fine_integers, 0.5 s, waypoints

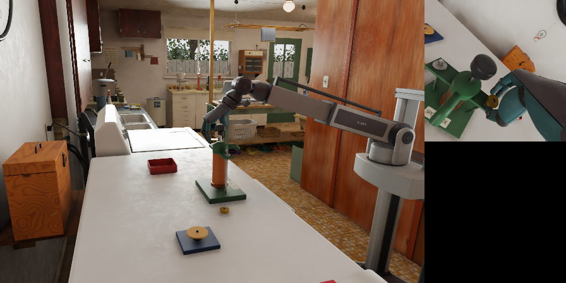R 834 43 1130, 0 -5 -100, 99 14 -1, 28, tips 15 26 122, 24 69 123, 7 69 123, -9 31 78, -19 32 70. Base. Camera 1049 1163 1414, -18 -95 -25, -98 18 2
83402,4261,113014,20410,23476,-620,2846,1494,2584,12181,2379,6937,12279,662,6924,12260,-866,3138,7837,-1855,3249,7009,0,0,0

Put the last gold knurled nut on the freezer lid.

83402,4257,113026,20303,23548,-661,777,1690,4282,11617,2274,6292,12094,564,6202,11982,-866,3038,7437,-1642,3150,6607,-13,-13,-8
